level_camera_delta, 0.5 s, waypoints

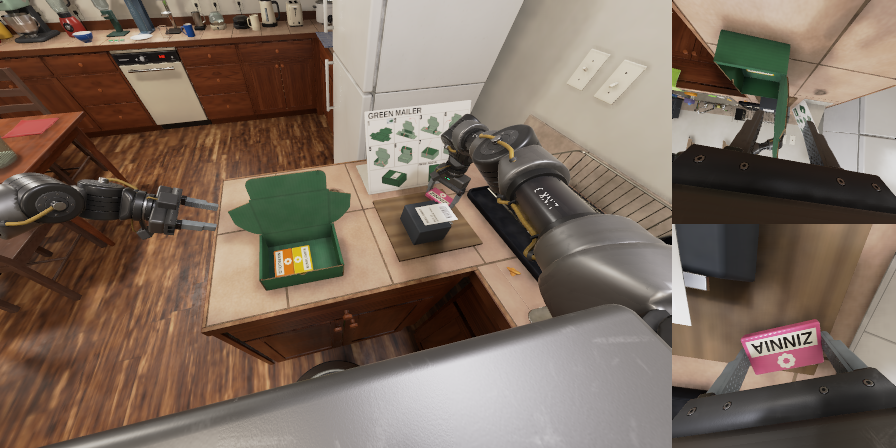R 397 610 603, 0 100 0, -60 0 80, 94. L -326 453 377, 82 53 22, -22 -7 97, 56. Head -12 52. Camera 644, 0 79 61, 100 0 0

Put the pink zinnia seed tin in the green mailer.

R455396469499507500486 L500499500
